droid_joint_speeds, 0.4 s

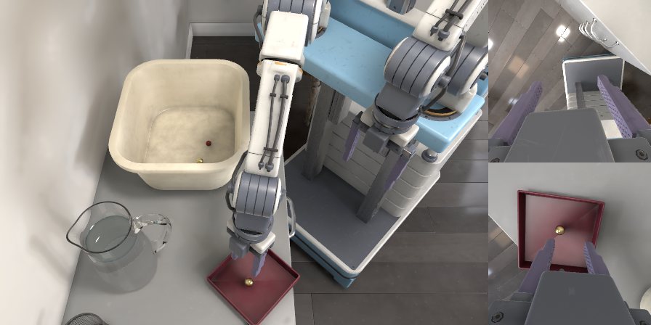R joints -32 61 64 -4 50 31, 783 118 80, 11 1 -99, 6 -100 0, 42. L joints 2 -2 137 0 44 -2, 535 193 236, 0 0 -100, 0 -100 0, 80. Torso joints 773. Camera 977 311 822, -40 -41 -82, -71 71 0

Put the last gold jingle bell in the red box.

[0.21, -0.61, 0.70, 0.06, -0.05, -0.26, 0.47, 0.00, 0.00, 0.00, 0.00, 0.00, 0.00, 0.00, 0.000]
